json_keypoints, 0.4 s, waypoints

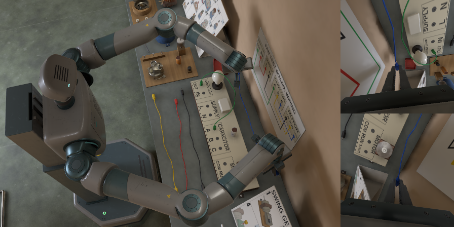R 798 -355 207, 23 -10 -97, 93 32 19, 12. L 793 155 208, 24 40 -88, -97 17 -19, 13. Base. Camera 405 -684 1555, 2 45 -89, 98 -20 -8
{"right": {"points": [771.1, -342.5, 323.5, 783.6, -359.7, 204.3, 813.3, -349.3, 210.2]}, "left": {"points": [764.0, 106.5, 314.0, 777.4, 157.7, 205.0, 809.3, 152.1, 211.3]}, "base": [0.0, 0.0, 0.000]}

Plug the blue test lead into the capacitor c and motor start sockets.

{"right": {"points": [685.5, -400.1, 351.5, 693.3, -358.6, 238.7, 713.4, -357.4, 242.4]}, "left": {"points": [677.1, 134.1, 360.7, 686.9, 129.7, 240.8, 707.0, 131.4, 244.1]}, "base": [-0.1, -0.1, 0.000]}
